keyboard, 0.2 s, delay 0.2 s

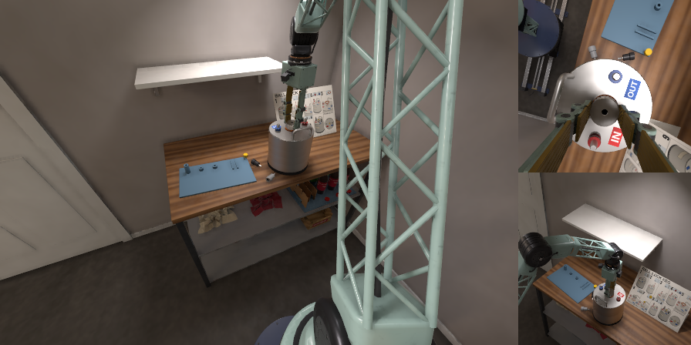R 154 411 837, 0 100 0, -52 0 85, 56. Camera 658, 0 66 75, 100 0 0

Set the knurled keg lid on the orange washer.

> d1 e17 x3
